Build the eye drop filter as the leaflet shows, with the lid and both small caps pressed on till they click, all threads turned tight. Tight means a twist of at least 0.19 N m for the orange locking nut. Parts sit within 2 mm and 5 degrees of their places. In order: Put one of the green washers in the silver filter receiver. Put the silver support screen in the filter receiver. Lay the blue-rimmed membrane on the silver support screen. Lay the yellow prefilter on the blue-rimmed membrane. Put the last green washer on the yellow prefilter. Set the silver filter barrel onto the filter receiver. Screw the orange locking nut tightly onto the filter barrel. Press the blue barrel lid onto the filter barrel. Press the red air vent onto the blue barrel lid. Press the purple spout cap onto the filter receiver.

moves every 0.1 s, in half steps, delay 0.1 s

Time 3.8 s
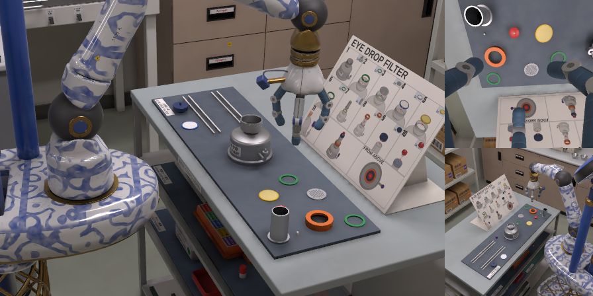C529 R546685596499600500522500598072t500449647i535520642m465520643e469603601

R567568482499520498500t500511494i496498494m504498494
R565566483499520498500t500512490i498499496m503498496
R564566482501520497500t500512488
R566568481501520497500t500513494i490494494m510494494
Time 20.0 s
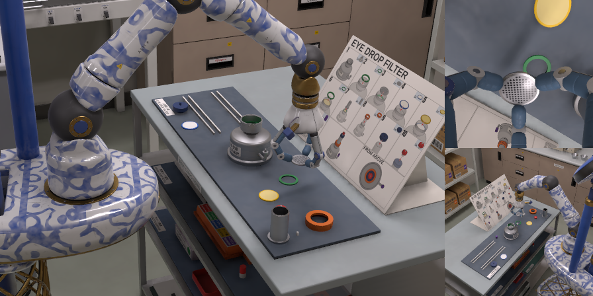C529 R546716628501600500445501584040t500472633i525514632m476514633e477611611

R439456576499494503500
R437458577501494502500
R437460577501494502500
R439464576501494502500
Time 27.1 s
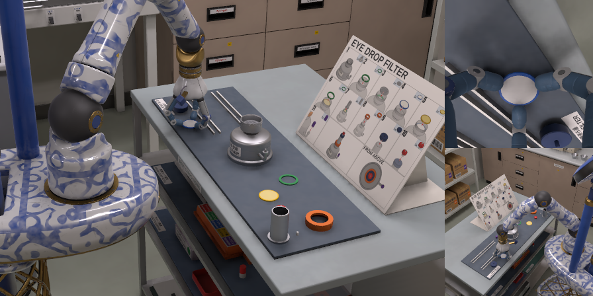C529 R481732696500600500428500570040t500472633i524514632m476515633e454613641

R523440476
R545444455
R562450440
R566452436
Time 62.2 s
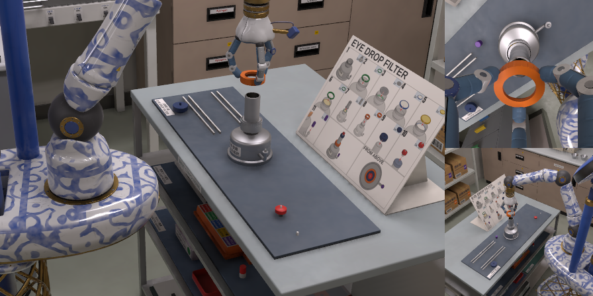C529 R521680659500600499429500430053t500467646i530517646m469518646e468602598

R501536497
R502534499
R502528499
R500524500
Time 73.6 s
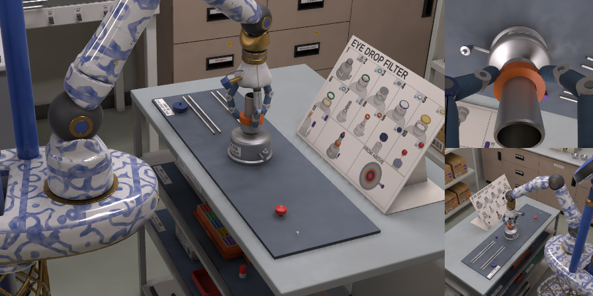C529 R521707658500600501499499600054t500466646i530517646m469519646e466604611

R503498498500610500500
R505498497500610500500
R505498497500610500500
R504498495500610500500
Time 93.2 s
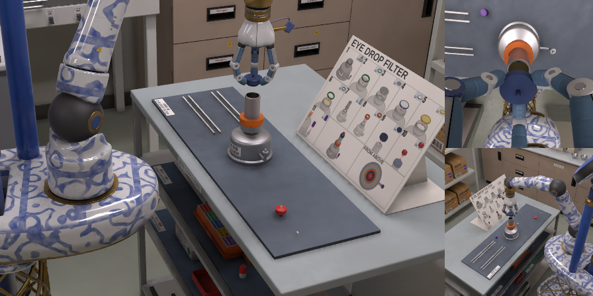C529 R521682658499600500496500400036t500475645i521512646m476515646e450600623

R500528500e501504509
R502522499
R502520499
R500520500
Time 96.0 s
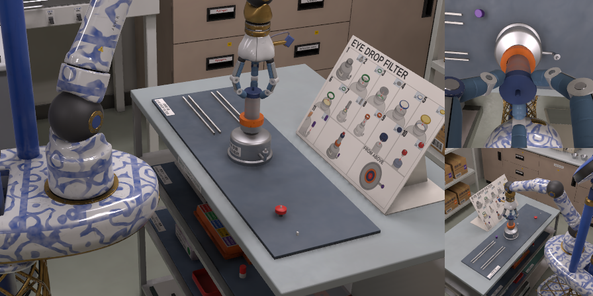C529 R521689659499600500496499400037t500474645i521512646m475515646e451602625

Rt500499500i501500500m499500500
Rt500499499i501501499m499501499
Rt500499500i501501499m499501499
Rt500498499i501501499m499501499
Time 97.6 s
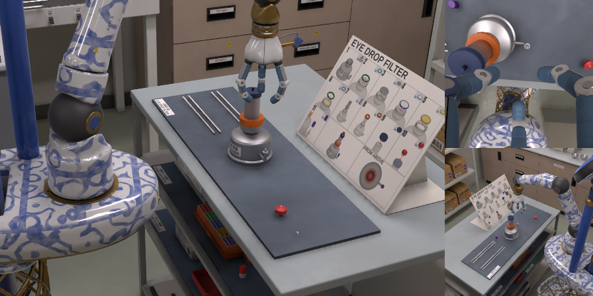C529 R526687637499600501496501400050t500467646i528516647m472516646e451598615

R517564414
R517564414499498498500
R517564414
R517564414499500498500
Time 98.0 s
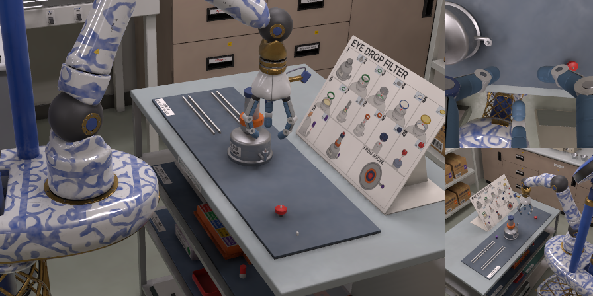C529 R530701618500600501497501400050t500467646i528516647m472516646e458600613

R517564414
R517562417
R516560420
R516556427
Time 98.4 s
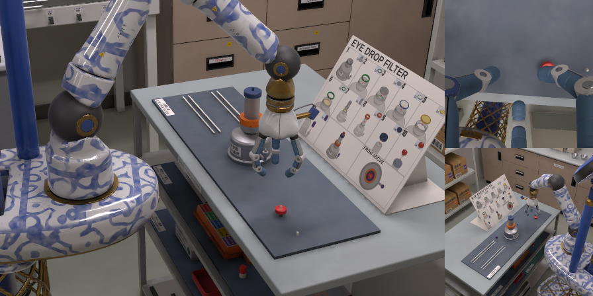C529 R534714600500600501497501400050t500467646i528516647m472516646e468604611

R512542443
R507528463
R504512483
R501504494
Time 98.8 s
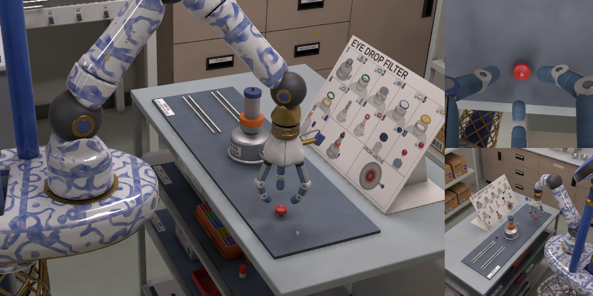C529 R536721592500600501496501400050t500467646i528516647m472516646e474608608

hold
hold
R503510501
R503524501
R503528501497500499500
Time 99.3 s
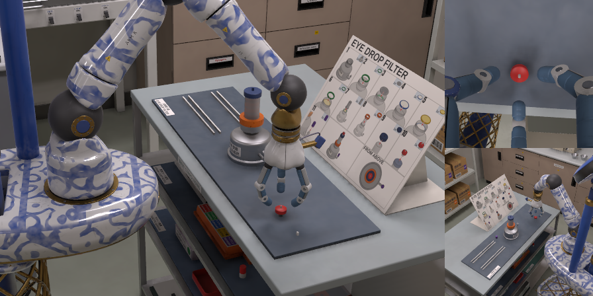C529 R536724592500600500497500400050t500467646i528516647m472516646e476609608

R500526500
R500522500
R500520500
R500512500
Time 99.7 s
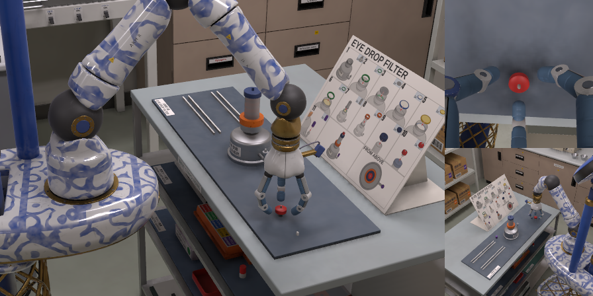C529 R536729592500600499496499400050t500467646i528516647m472516646e478611609

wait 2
Rt500502500i498499500m502499500
Rt500505500i496498500m504498500
hold
Rt500504500i496497500m504498500
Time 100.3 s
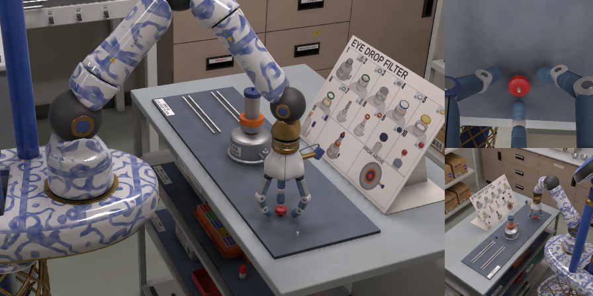C529 R536729592500600499496499400044t500470646i526515647m474515646e478611609

Rt500504500i496497500m504498500
Rt500504500i496498500m504498500
Rt500504500i496498500m504498500
Rt500504500i496498500m504498500
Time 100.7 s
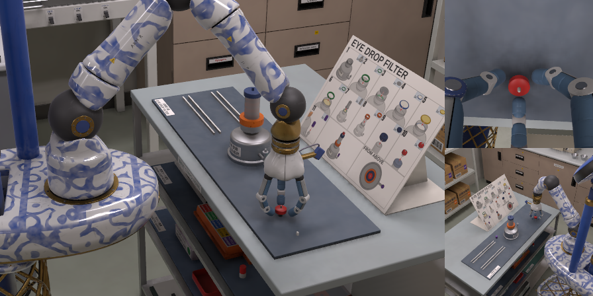C529 R536729592500600499496499400034t500475646i522512647m479513646e478611609

Rt500504500i496498500m504498500
Rt500504500i496498500m504497500
Rt500504500i496497500m504497500
Rt500504500i496497500m501499500
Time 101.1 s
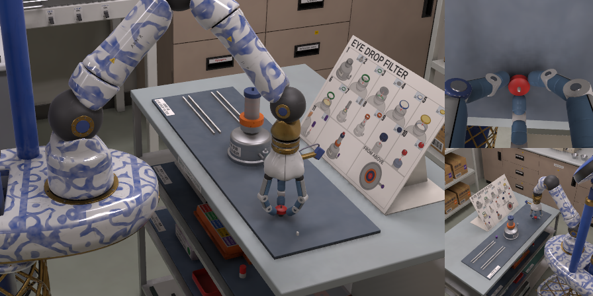C529 R536729592500600499496499400024t500480646i517510647m483510647e478611609

Rt500505498i493496497m507496497
Rt500516492i479488487m521487487
Rt500522487i473484480m528484480
Rt500521488i474485481m527484481
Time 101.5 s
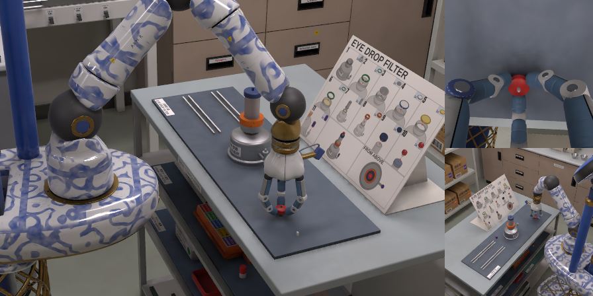C529 R536729592500600499496499400019t500482646i515509646m484509646e478611609

R500498500t500520489i475486482m526485482
R500486500m526484482
R500470500
R499452506
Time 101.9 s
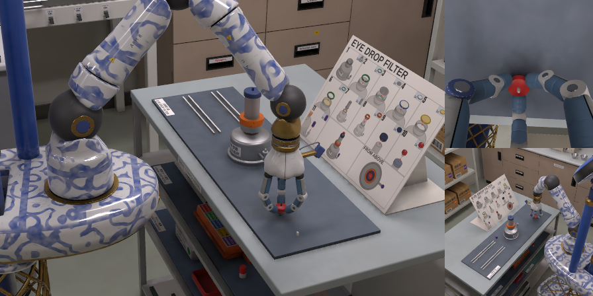C529 R536725592501600499497499400019t500483646i515509646m484509646e477610609

R496440517
R490436544501498502500
R484438569t500522487i472484480m529482479
R482442582500498500500t500525485i469482476m532481475
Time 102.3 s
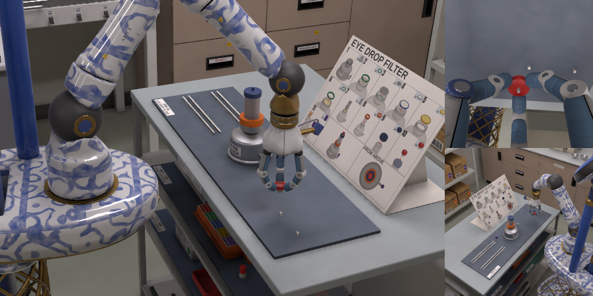C529 R534713600500600500497500400019t500483646i515509646m484509646e467604611

R482444582500498500500t500528482i466481472m535479471
R483442583501496502500
R483442583
R481444583501498502500t500527483
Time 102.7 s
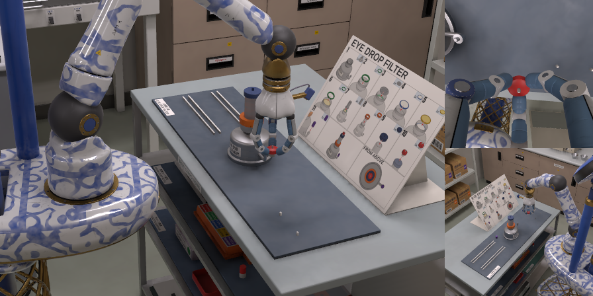C529 R530701618501600500499500400019t500483645i514509646m485510646e458600613

R481444583
R483442583503498501500
R483444583503496501500
R482446584
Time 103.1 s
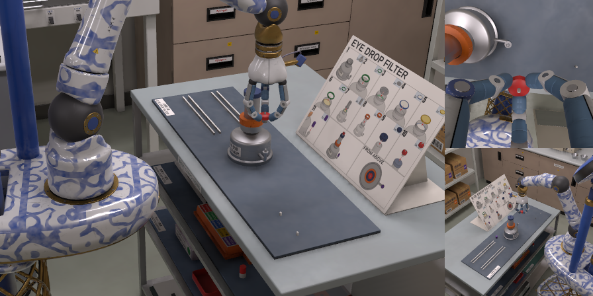C529 R526688636501600500501500400019t500483645i514509646m485510646e452598615

R480448585500498500500e484504524
R482454582
R485462575501498502500
R488472557
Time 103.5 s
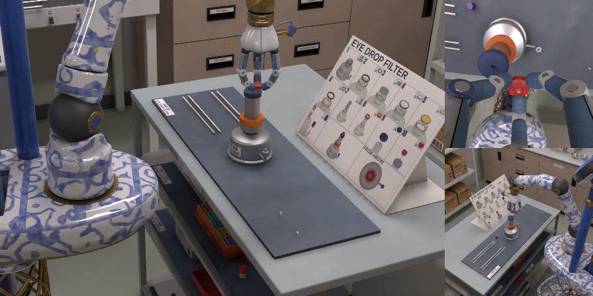C529 R522678653501600500502500400019t500483645i514509646m485510646e449599620

R492484536
R496492517t500525485i468482475m532480474
R499496506t500519489i474486482m526483481
Rt500519490i475486483m526483482
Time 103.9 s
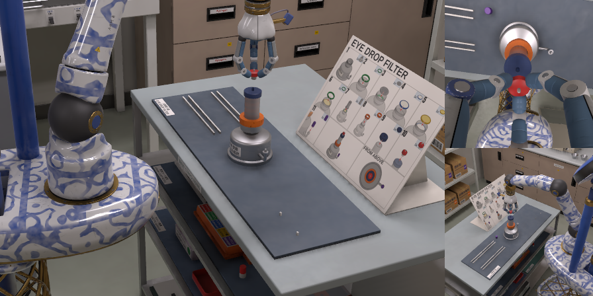C529 R521676659500600500503500400019t500483645i514509646m484509646e449600621

hold
R500500500
hold
R500502500
R500512500
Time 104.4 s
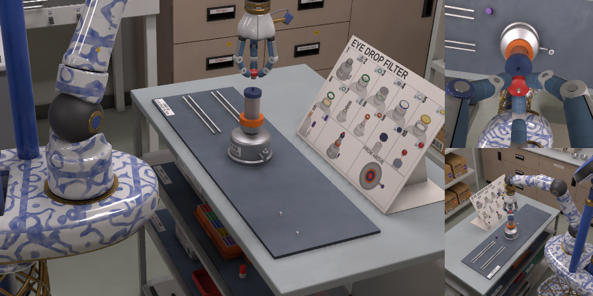C529 R521676659500600501503501400019t500482646i515509646m484509646e449600621

R500522500
R500524500
R500520500
R497518499
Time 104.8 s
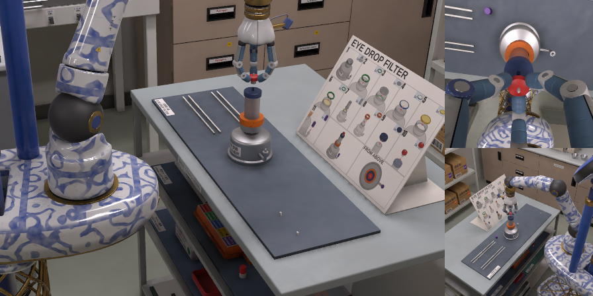C529 R521680659500600501503501400019t500482646i515509646m484509646e450600622

R500518500
R500516500
R500514500
R500508500
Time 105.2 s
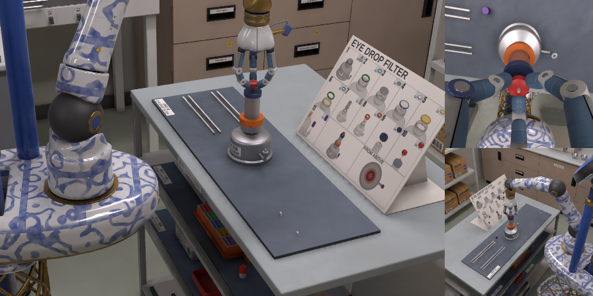C529 R521684659500600501503501400019t500483646i515509646m484509646e450601623

Rt500521488i474486482m528483480
R500506500t500524486i470484478m531481476
Rt500527483i468482474m533480472
Ri466481473m535479471
R500514500
R500520500t500527483
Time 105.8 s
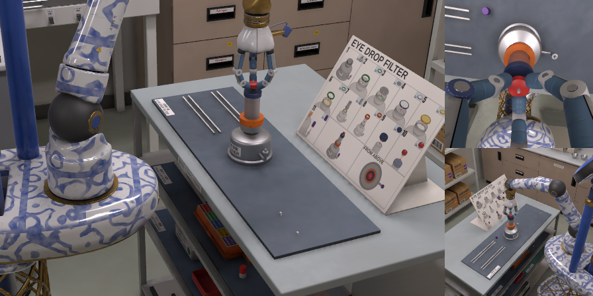C529 R521684659500600501503501400018t500483645i514509645m485509645e450601623

R500526500i467480472m534480472
R500530500
R500530500
hold
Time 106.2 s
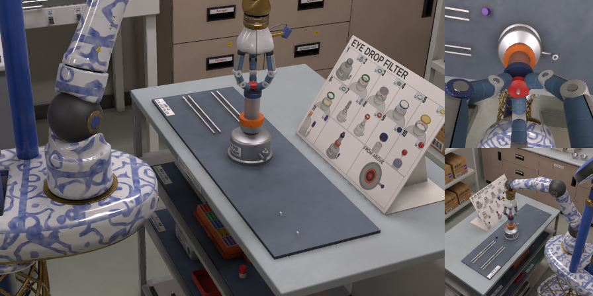C529 R521685659501600501503501400018t500483645i514508644m485509644e450601623

R500522500
R500514500
R500508500
R500502500
R500498500
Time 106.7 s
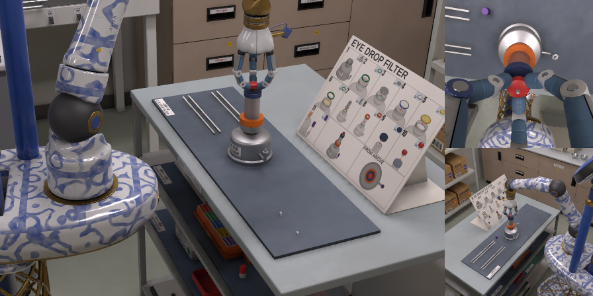C529 R521685659500600501503501400018t500482645i514508644m485509645e450601623

R500494500
R500494500
R500494500t500525485i469483476m531482476
Rt500528483i466481473m534480473
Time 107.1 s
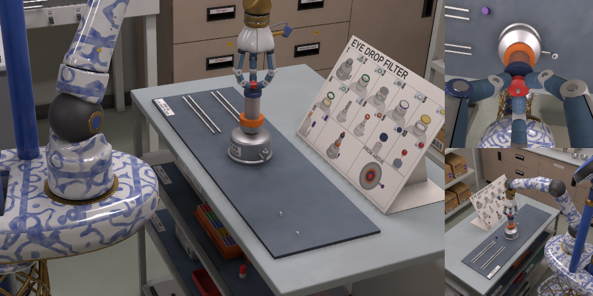C529 R521684659500600501503501400019t500482645i514508645m485509645e450601623

Ri466481472m534480472
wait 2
Rt500515493i481489489m519489489
Rt500499500i499500500m501500500
Ri501500500m499500500
Rt500499499i501501499m499501499
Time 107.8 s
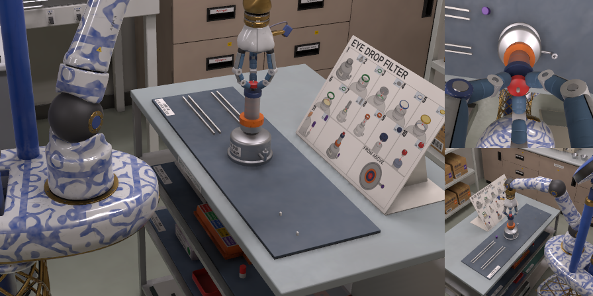C529 R521684659500600501503501400023t500480646i517509646m483510646e450601623

Rt500499499i501501499m499501499
hold
Rt500499500
hold
R500498500t500501500
Rt500501500
R500488500t500499501i502502501m498500501
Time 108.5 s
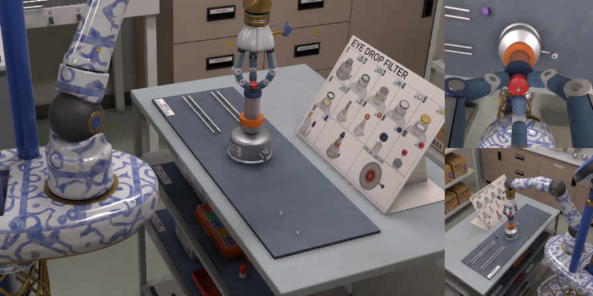C529 R521683659500600501503501400025t500479645i517510645m482511645e450601623

R499470503t500497501i503502501m498501501
R505462523t500497501i503502501m498501501
R517468558m498501501
R523500580
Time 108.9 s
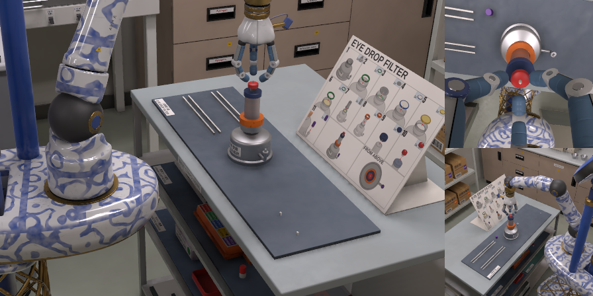C529 R522677664500600501503501400031t500477646i520512646m480512646e451602625

R522544578
R521578567t500499500
R518594559
R514600550501500497500
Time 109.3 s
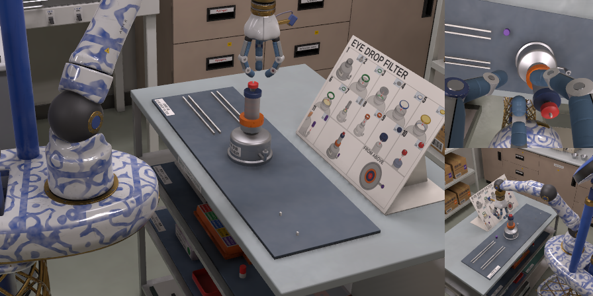C529 R526688678499600500503500400032t500476646i520512646m479512647e459612637

R510604539
R509606525
R505604511
R501588502
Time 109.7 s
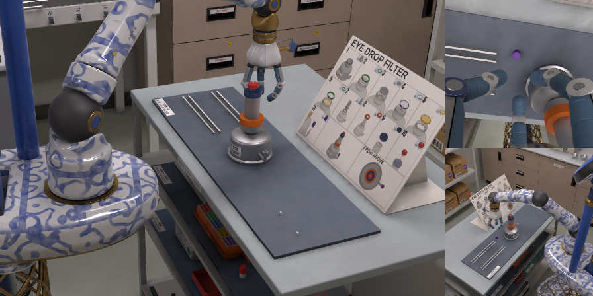C529 R528710686500600500503500400032t500476646i520512646m479512647e464621644

R499564498
R500538500500498500500
R500514500
hold
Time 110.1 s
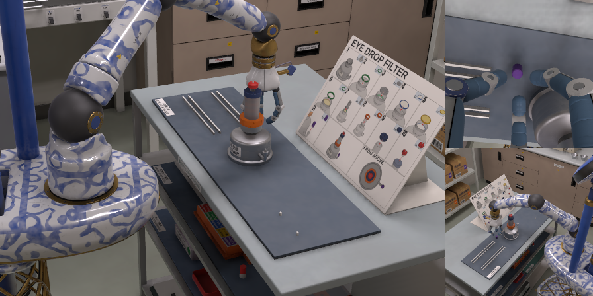C529 R528722686500600500504500400032t500476646i520512646m479512647e465625646

hold
hold
R500512500
R499524503
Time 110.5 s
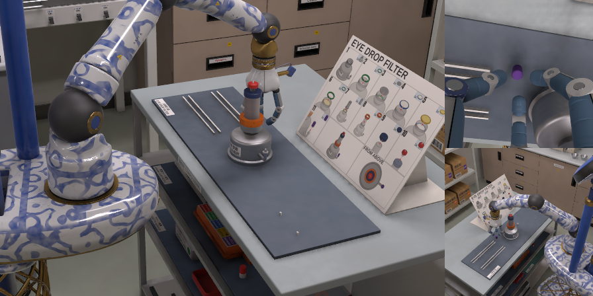C529 R528722686500600500504500400032t500476646i520512646m479512647e465625646

R499528503
R499526503
R500522500
R500518500
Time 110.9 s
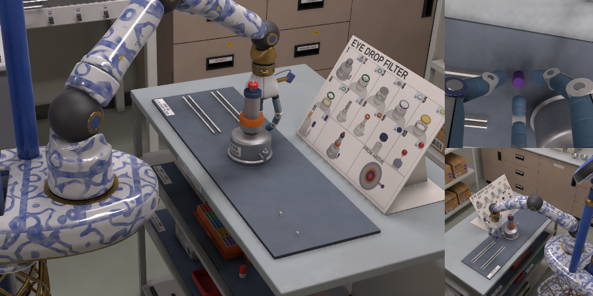C529 R528728686500600500504500400032t500476646i520512646m479512647e467628648

R500510500
R500504500
hold
hold
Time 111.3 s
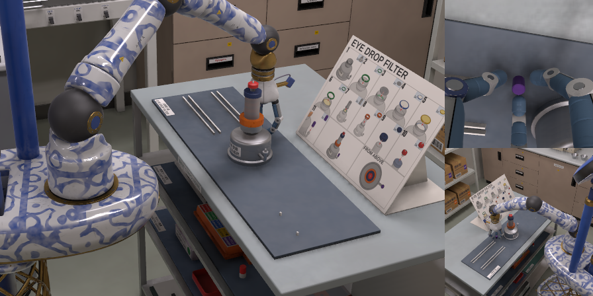C529 R528730686500600500504500400032t500476646i520512646m479512647e467628648

Rt500502500i498499500m502498500
Rt500504500i496498500m504497500
Rm505497500
Rt500504501i496498501m505498500
Rt500504501i496498501m505498500
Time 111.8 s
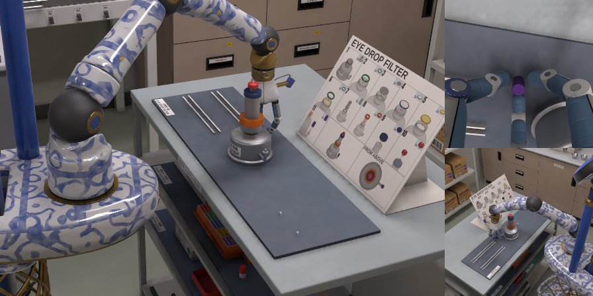C529 R528730686500600500504500400022t500481647i516510647m484509647e467628648

Rt500505500i496497500m505497500
Rt500506500i495497500m505497500
Rt500506500i495497500m505497500
Rt500501499i498499499m501499499
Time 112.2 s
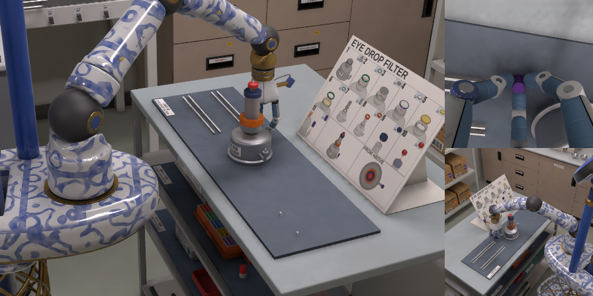C529 R528730686500600500504500400013t500485647i513507648m488507648e467628648

Rt500511493i485491490m515491490
Rt500522485i472484477m528484477
Rt500530480i465480467m536480467
R500496500t500528481i466480469m535480468
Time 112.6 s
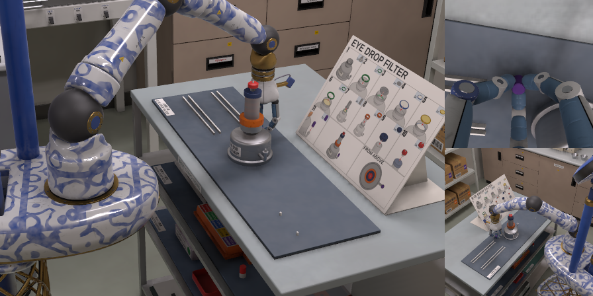C529 R528730686500600500504500400009t500487645i510507646m490506646e467628648

R500484500
R500466500
R500444500
R499426498
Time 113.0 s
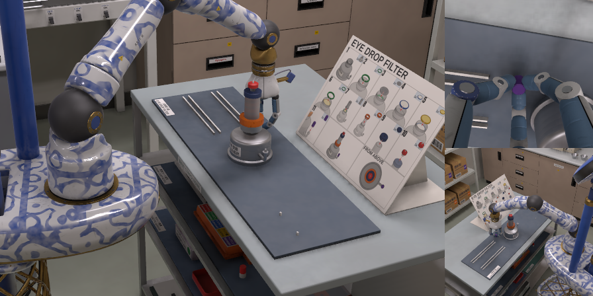C529 R528723686500600500504500400008t500487645i510507646m490506646e465625647

R500408496
R500396493
R501396478
R501400464
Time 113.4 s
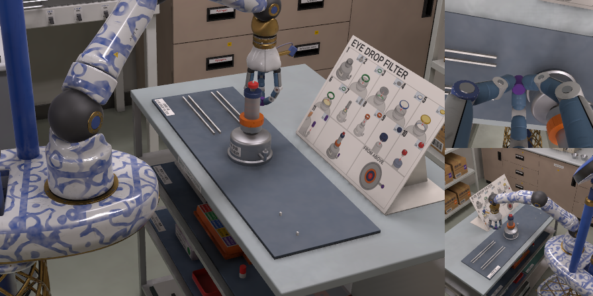C529 R528702684501600500504500400008t500487645i510507646m490506646e462617641

R502404450
R500408443
R500410439
R502412435498502501500
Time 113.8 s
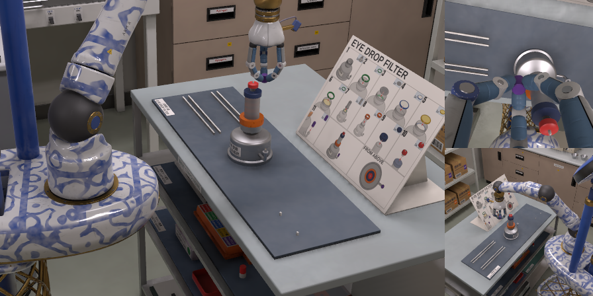C529 R528682673501600500504500400008t500487645i510507646m490506646e458608631

R502416431e482472464
R501432426
R500478420
R502528416
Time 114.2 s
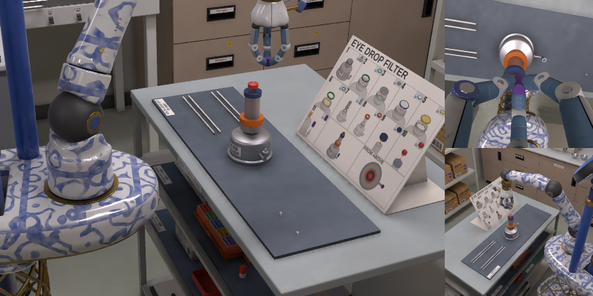C529 R529669657501600500503500400008t500487645i510507646m490506646e454602623

R501566426
R502586438
R501596452
R501600460
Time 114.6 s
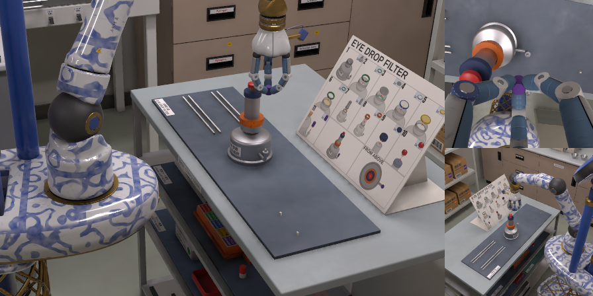C529 R529686643500600500503500400008t500487645i510507646m490506646e454601619

R499596475
R500590488
R499568498
R500544500
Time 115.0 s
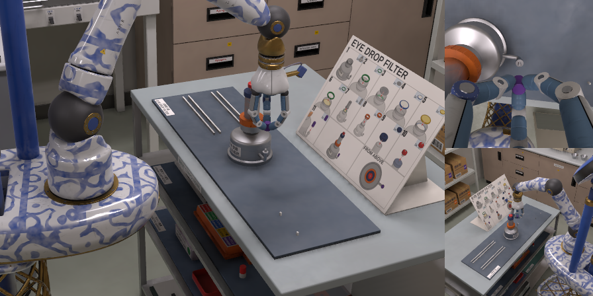C529 R529705640500600500503500400008t500487645i510507646m490506646e459604622

R499522498
hold
R500502500
hold
